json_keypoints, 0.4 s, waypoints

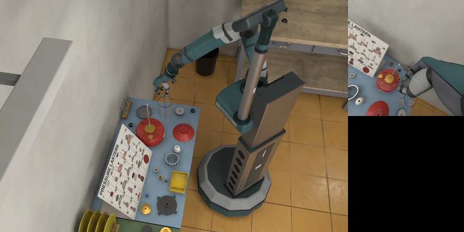R 277 440 379, -27 -1 -96, 72 66 -21, 6, tips 15 32 124, 16 61 125, 6 43 75. Base. Camera -711 989 1763, 49 -31 -81, -53 -85 0
{"arm": {"points": [309.1, 441.5, 495.1, 267.9, 431.5, 382.1, 286.4, 448.6, 376.8], "thumb": [15.2, 31.6, 123.9], "index": [15.6, 61.2, 125.2], "middle": [6.3, 43.3, 74.6]}, "base": [0.0, 0.0, 0.000]}

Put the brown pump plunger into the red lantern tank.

{"arm": {"points": [310.4, 440.4, 495.4, 269.1, 430.4, 382.4, 287.7, 447.6, 377.1], "thumb": [15.1, 31.5, 123.9], "index": [15.4, 61.7, 125.3], "middle": [6.2, 43.2, 74.6]}, "base": [0.0, 0.0, 0.075]}
